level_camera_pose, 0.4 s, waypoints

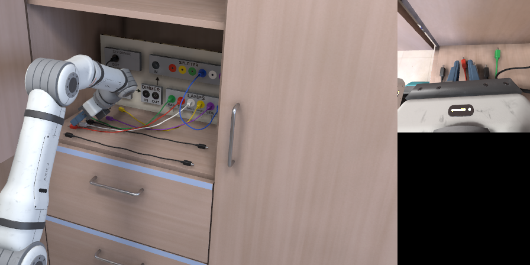R -362 622 1361, -71 67 22, 30 0 95, 20. Base. Camera 655, 2 43 90, 100 -5 0
R410656590429567522530500595020 B500500500

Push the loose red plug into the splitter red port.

R408660591429567520528500596020
